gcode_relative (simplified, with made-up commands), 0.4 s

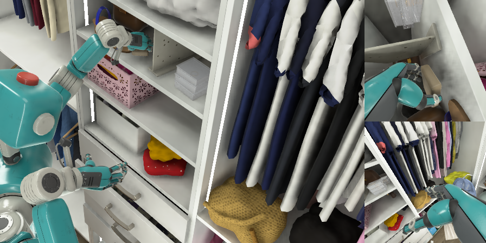R 227 -65 332, 21 89 -41, 96 -27 -10, 63, tips 10 -8 81, 14 69 82, 3 70 83, -8 70 80, -19 69 68. L 311 472 242, 7 68 -73, -100 6 -5, 45, tips 10 -5 82, 14 -60 83, 3 -61 83, -8 -55 80, -18 -57 72. Camera 266 -717 1057, 12 72 -68, 99 -9 8

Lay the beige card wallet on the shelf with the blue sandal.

T1 G91 G1 X-0.9 Y-1.2 Z0.1
T2 G91 G1 X20.1 Y17.8 Z-18.3 A-1.1 B0.5 C1.1 S30.4
